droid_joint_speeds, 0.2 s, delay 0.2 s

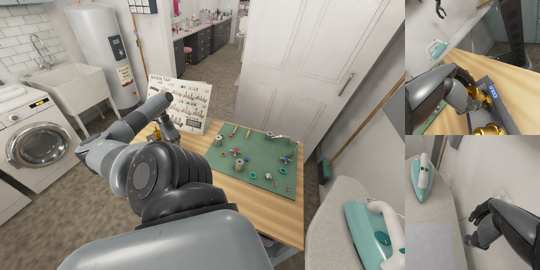R joints 12 46 -12 130 37 -86 30, 527 -237 1108, 0 0 -100, 98 18 0, 34, tips 17 21 123, 26 72 125, 6 72 125, -15 72 121. L joints -51 45 54 84 101 -101 -111, 44 642 967, -1 0 -100, -51 86 1, 35, tips 17 -21 124, 26 -72 125, 6 -73 125, -13 -42 57. Torso joints 789. Base. Head 77 43. Camera 70 82 1550, 17 72 -68, 97 -23 0

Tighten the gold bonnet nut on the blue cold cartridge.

[0.00, 0.00, 0.00, 0.00, 0.00, 0.00, 0.00, 0.64, 0.000, 0.000, 0.000, 0.000, 0.000, 0.000, 0.000, 0.000, 0.000, 0.000, 0.000, 0.000, 0.20, -0.97, 0.43, 0.84, -0.83, 0.67, 1.75, 0.55, 0.000, 0.000, 0.000, 0.000, 0.000, 0.000, 0.000, 0.000, 0.000, 0.001, 0.005, 0.017, -0.001, 0.000, 0.000, 0.00, 0.00, 0.00]
